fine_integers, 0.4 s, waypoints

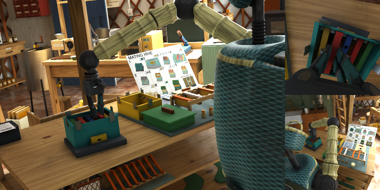R 675 305 137, -5 1 -100, 19 98 0, 18. Base. Camera -737 1053 654, 78 -56 -28, -60 -79 -10
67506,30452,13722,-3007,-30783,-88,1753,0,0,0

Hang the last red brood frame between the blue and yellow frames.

67506,30452,12122,-3053,-31270,-2,958,40,4,0
